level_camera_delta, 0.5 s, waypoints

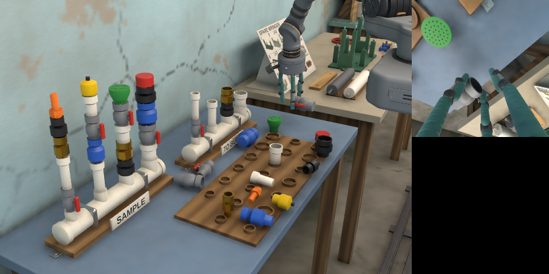R 334 659 1715, 10 98 17, -85 0 52, 59. Base. Camera 1504, 0 43 90, 100 0 0

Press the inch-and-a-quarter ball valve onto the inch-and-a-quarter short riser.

R493493498503498505495 B500500500
